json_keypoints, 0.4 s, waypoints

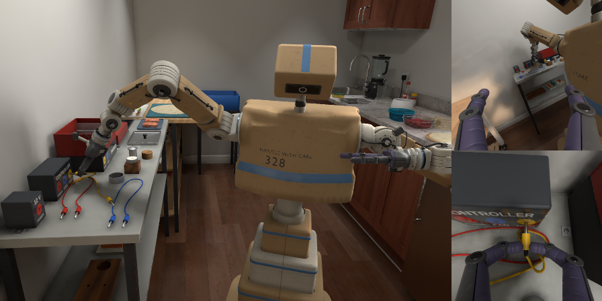R 241 -746 40, 17 -49 -85, -94 -34 0, 8, tips 0 -13 130, 0 11 131. L 258 151 215, 7 -99 -7, -96 -5 -27, 126, tips 0 75 146, 0 -74 147. Base. Camera 1151 4 525, -92 -22 -34, -24 97 3
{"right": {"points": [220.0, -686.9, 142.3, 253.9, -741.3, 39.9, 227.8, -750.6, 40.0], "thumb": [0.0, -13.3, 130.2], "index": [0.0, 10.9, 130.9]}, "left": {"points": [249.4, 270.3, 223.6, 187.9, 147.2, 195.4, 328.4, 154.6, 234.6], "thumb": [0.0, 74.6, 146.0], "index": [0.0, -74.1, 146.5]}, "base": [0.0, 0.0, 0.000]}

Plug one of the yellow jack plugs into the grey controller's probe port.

{"right": {"points": [221.6, -690.8, 142.4, 251.9, -746.6, 40.1, 233.1, -753.3, 40.2], "thumb": [0.0, 3.7, 117.1], "index": [0.0, -13.5, 112.9]}, "left": {"points": [249.2, 270.9, 223.6, 187.6, 147.8, 195.4, 328.1, 155.2, 234.6]}}
